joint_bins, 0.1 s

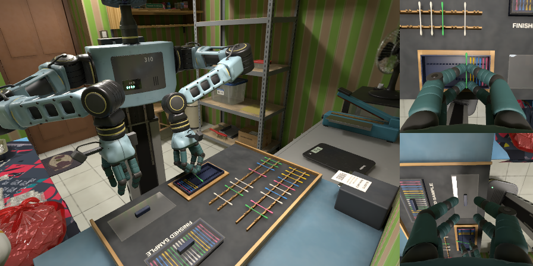R joints 74 45 -71 99 -100 99 40, 490 -192 145, 0 0 -100, -98 -21 0, 26, tips 19 -21 131, 19 21 131, -19 21 131, -19 -21 131. L joints 95 20 -110 109 -111 75 17, 441 29 73, 31 7 -95, 21 -98 0, 0, tips 19 7 131, 19 -7 130, -19 -8 131, -19 9 131. Torso joints 713. Base. Camera 986 -249 492, -78 45 -43, 51 86 -4

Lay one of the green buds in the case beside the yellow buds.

128 128 128 128 128 128 128 60 128 128 128 128 128 128 128 128 128 128 128 128 128 128 128 128 128 128 129 0 128 128 128 128 128 128 128 128 128 128 128 128 128 128 128 128
